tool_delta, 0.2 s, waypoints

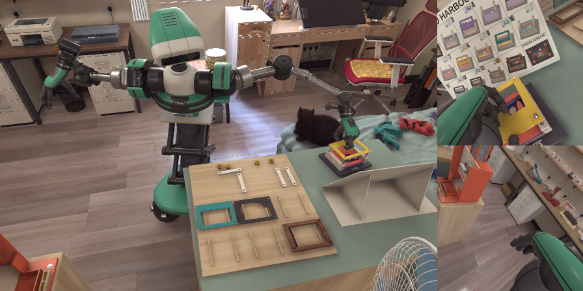R -655 616 986, 0 100 0, -72 0 -70, 96, tips 15 -12 123, 21 106 124, 4 106 125, -13 107 122, -28 104 102. L 573 842 959, -12 99 -2, -35 -2 94, 23, tips 17 -21 107, 17 -72 108, 7 -45 63, -10 -42 56, -22 -42 51. Base. Camera 925, 0 66 75, 100 0 0

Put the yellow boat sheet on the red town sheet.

R500500500t500500500 L499500509500500500485t499496499i500505498m500500500r500500500l501500500 B500500500
